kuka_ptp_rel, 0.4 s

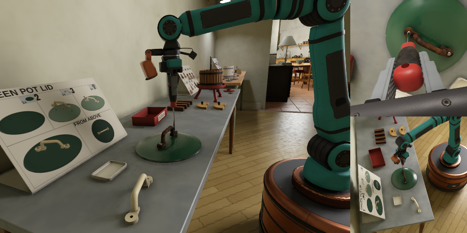R joints 15 9 91 0 80 -17, 723 -182 204, 0 0 -100, -3 100 0, 31. Camera 924 527 319, -27 -92 -28, -96 29 -5

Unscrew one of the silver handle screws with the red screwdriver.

PTP_REL {A1 0.08, A2 0.25, A3 -0.33, A4 -0.13, A5 0.24, A6 -46.12}
GRIP(21.6)
